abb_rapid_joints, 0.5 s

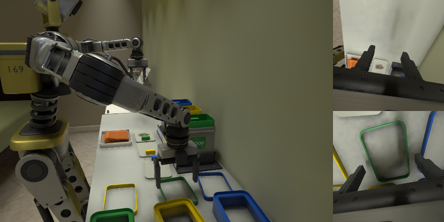R joints 76 65 -106 100 -102 63 -52, 398 -339 47, 0 0 -100, 100 2 0, 110. L joints 87 78 -80 102 91 -96 -69, 399 413 252, 0 0 -100, 100 -5 0, 58. Torso joints 456. Base. Camera 194 -959 457, 25 93 -27, 96 -26 0
T_ROB_R: MoveAbsJ [76.1,65.1,-106.0,100.3,-102.2,63.1,-51.8], vmax, fine, tool0;
T_ROB_R: g_MoveTo 109.8;
T_ROB_L: MoveAbsJ [86.6,78.4,-80.3,102.2,90.8,-96.4,-69.0], vmax, fine, tool0;
T_ROB_L: g_MoveTo 57.9;
Set_torso [455.5];
Set_base [0.0,0.0,0.0];

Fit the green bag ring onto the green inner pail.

T_ROB_R: MoveAbsJ [74.8,62.3,-109.8,96.8,-102.9,58.1,-51.4], vmax, fine, tool0;
T_ROB_R: g_MoveTo 110.0;
T_ROB_L: MoveAbsJ [86.9,78.4,-80.1,102.2,90.9,-96.8,-69.0], vmax, fine, tool0;
Set_torso [453.1];
